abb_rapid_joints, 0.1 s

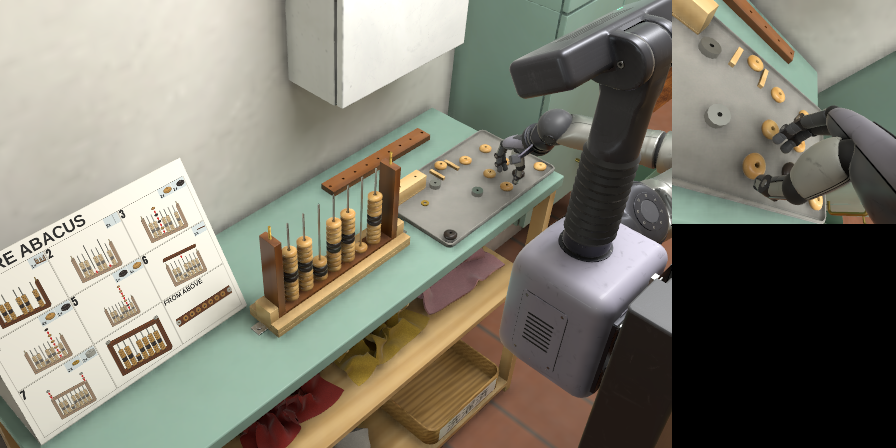R joints 129 102 41 108 -123 -51 40, 438 -438 48, 0 0 -100, 94 -34 0, 35, tips 12 16 105, 20 63 105, 6 63 105, -8 34 55. Torso joints 720. Base. Camera -266 753 1086, 54 -52 -66, -69 -72 0
MoveAbsJ [128.6,101.7,40.7,107.5,-123.2,-50.8,39.6], vmax, fine, tool0;
g_MoveTo 35.0;
Set_thumb [12.3,15.6,104.6];
Set_index [20.0,63.2,105.5];
Set_middle [5.7,63.0,105.2];
Set_ring [-8.0,33.8,54.9];
Set_torso [720.5];
Set_base [0.0,0.0,0.0];

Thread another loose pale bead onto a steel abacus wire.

MoveAbsJ [128.5,101.5,40.4,107.5,-123.5,-50.5,40.0], vmax, fine, tool0;
g_MoveTo 35.2;
Set_thumb [12.4,15.9,104.6];
Set_index [19.9,63.0,105.5];
Set_middle [5.7,63.1,105.2];
Set_ring [-8.0,33.7,54.3];
